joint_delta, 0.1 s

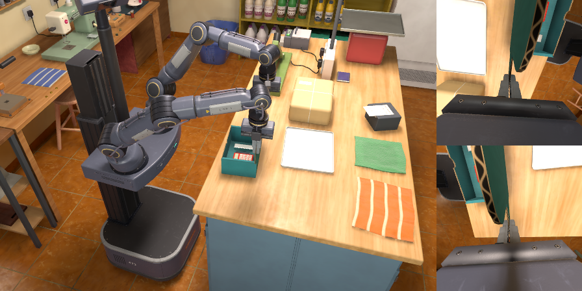R joints -11 51 20 41 -34 97 -75, 607 -110 1038, 0 0 -100, 99 13 0, 2. L joints -9 36 5 60 -22 88 -66, 563 187 1038, 0 0 -100, -99 -17 0, 2. Torso joints 457. Base. Camera 841 -1112 1938, -27 71 -65, 94 34 -2

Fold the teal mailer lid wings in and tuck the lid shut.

R499487492523510491562501 L491490489517507493559501 B500500500
